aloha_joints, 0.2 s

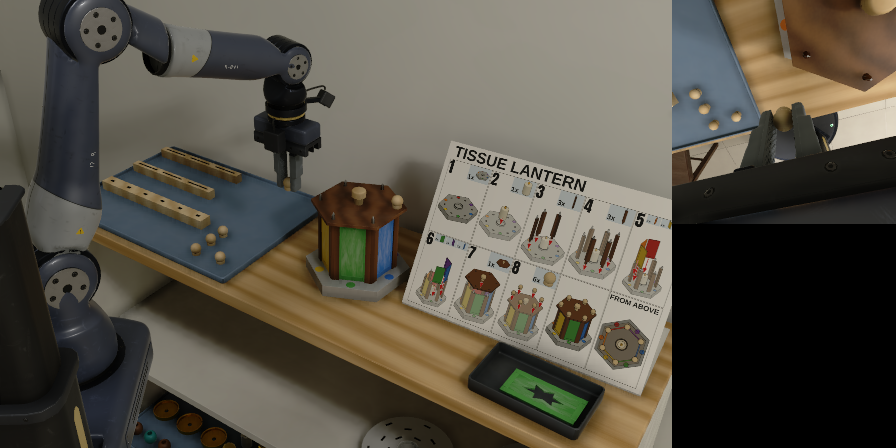R joints 53 23 83 0 73 -16, 321 -343 197, 1 -1 -100, -59 -80 0, 19. Torso joints 422. Base. Camera -862 -384 842, 85 -3 -53, -3 -100 1
[0.922, 0.401, 1.455, 0.004, 1.276, -0.287, 0.17, 0.422, 0.000, 0.000, 0.000]

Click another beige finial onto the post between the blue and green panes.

[1.019, 0.460, 1.343, -0.002, 1.331, -0.383, 0.00, 0.422, 0.000, 0.000, 0.000]
